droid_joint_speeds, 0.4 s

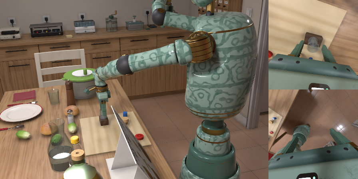R joints 106 -22 66 102 10 153 31, 400 -406 1223, 0 0 -100, 0 -100 0, 110. L joints 82 13 -107 49 114 -78 100, 580 146 832, 0 1 -100, 63 -78 -1, 62. Torso joints 362. Base. Camera -171 1391 1533, 38 -85 -37, -92 -40 -3

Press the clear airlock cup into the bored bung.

[0.00, 0.00, 0.00, 0.00, 0.00, 0.00, 0.00, 0.00, -0.03, -0.02, 0.01, -0.05, -0.01, 0.02, -0.03, 0.43, 0.000, 0.000, 0.000, 0.000]
